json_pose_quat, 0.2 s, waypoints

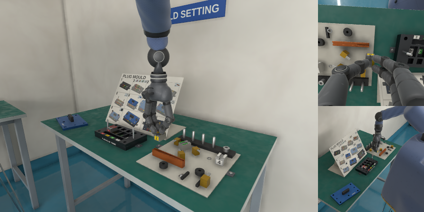R 723 -296 875, 0 0 -100, -30 95 0, 5, tips 0 -15 177, 15 13 178, -15 13 178. Base. Camera 377 -854 1136, 51 82 -26, 85 -53 -1
{"arm": {"position": [0.723, -0.296, 0.875], "rotation": [0.001, -0.153, 0.988, -0.001], "gripper": 0.005, "thumb": [0.000, -0.015, 0.177], "index": [0.015, 0.013, 0.178], "middle": [-0.015, 0.013, 0.178]}, "base": [0.000, 0.000, 0.000]}

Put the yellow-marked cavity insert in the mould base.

{"arm": {"position": [0.700, -0.247, 0.899], "rotation": [-0.001, -0.154, 0.988, 0.000], "gripper": 0.000, "thumb": [0.000, 0.004, 0.168], "index": [0.015, -0.001, 0.172], "middle": [-0.015, -0.001, 0.172]}}
